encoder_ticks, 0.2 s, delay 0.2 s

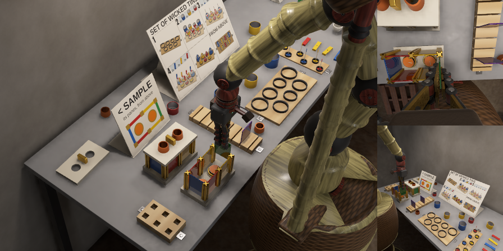R joints -16 -18 37 128 0 34 11, 316 82 145, -2 -1 -100, 9 -100 1, 2. Torso joints 258. Base. Camera -300 985 1398, 44 -52 -74, -75 -66 2
1865,1844,2474,3503,2043,2432,2177,2,258,0,0,2048

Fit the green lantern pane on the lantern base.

1863,1881,2526,3496,2040,2341,2184,0,258,0,0,2048
